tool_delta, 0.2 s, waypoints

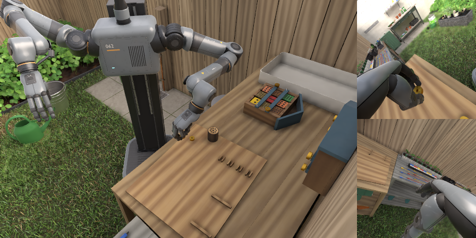R -518 593 728, 1 100 0, 37 0 -93, 96, tips 17 -13 122, 29 106 123, 6 107 125, -18 107 121. L -25 810 766, -1 100 1, 84 0 54, 18, tips 17 -29 123, 25 -63 125, 6 -63 124, -14 -42 56. Base. Camera 946, -4 68 73, 100 5 0

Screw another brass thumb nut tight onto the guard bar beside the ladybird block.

R499499501500499501500t500500500 L487539500499500481485t502485496i499508498m500507497r500501501 B500500500
